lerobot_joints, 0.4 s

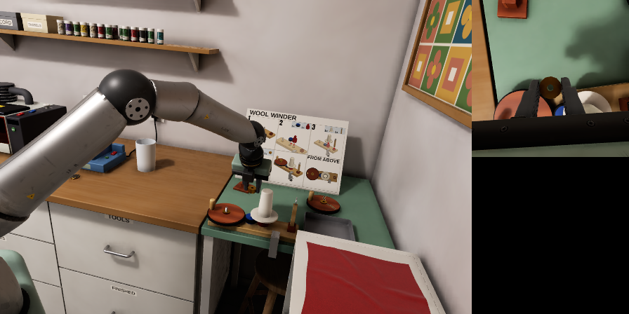R joints 18 43 20 75 1 43 -37, 738 -24 888, 37 21 -91, 50 -87 0, 29. Torso joints 414. Base. Camera 77 -615 1338, 65 67 -37, 74 -67 8
{"j1.pos": 18.3, "j2.pos": 43.5, "j3.pos": 19.7, "j4.pos": 74.9, "j5.pos": 1.4, "j6.pos": 42.7, "j7.pos": -37.2, "grip.pos": 26, "t1.pos": 413.6, "forward.pos": 0.0, "left.pos": 0.0, "turn_left.pos": 0.0}

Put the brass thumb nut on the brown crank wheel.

{"j1.pos": 29.2, "j2.pos": 38.5, "j3.pos": 30.3, "j4.pos": 91.7, "j5.pos": 4.6, "j6.pos": 36.8, "j7.pos": -55.7, "grip.pos": 0, "t1.pos": 413.7, "forward.pos": 0.0, "left.pos": 0.0, "turn_left.pos": 0.0}
